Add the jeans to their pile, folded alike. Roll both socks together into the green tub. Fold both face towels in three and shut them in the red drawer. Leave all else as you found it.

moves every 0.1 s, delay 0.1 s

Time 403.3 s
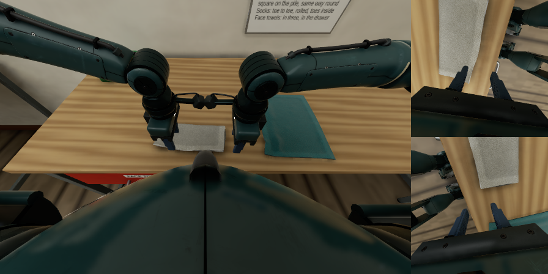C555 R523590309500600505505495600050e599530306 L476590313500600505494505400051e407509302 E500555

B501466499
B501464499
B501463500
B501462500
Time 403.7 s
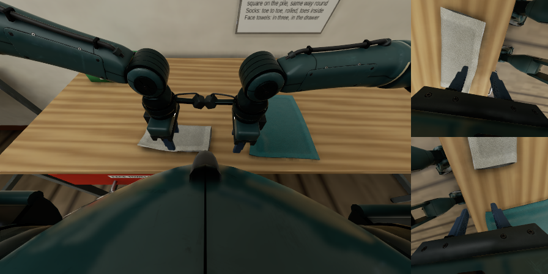C555 R523590309500600505505495600050e599530306 L476590313500600505494505400051e407509302 E500555

B502461500
B502460500
B501460500
B501460500
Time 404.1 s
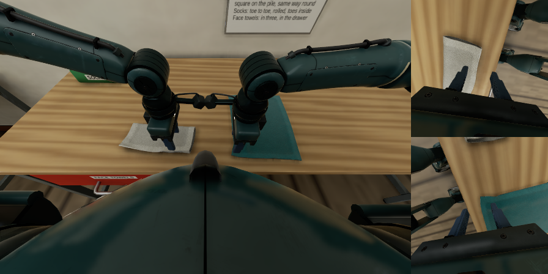C555 R523590309500600505505495600050e599530306 L476590313500600505494505400051e406509302 E500555

B501461500
B501461499
B501462499
B501463500
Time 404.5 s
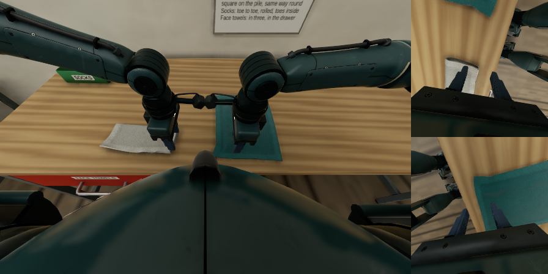C555 R523590309500600505505495600050e601530306 L476590313500600505494505400051e409509302 E500555

B501464500
B501465500
B502467500
B502469500
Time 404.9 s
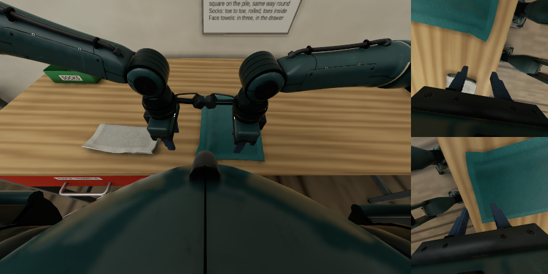C555 R523590309500600505505495600050e599530306 L476590313500600505494505400051e406509302 E500555

B501471500
B500473500
B500475500
B501478500
